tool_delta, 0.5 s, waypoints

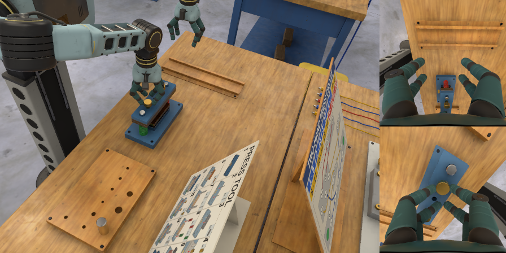R -83 666 710, 0 100 0, -100 0 -5, 21, tips 18 -18 131, 19 19 131, -19 9 128, -19 -10 128. L 29 612 975, 0 100 0, 91 0 -42, 66, tips 19 41 131, 19 -41 131, -19 -41 131, -19 41 131. Camera 803, 5 74 67, 100 -7 0

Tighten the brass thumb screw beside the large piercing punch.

R515482500500500658485t500507498i500490497m500500501r500500501 L500500500500500500501t500501500i500500500m500500500r500500500
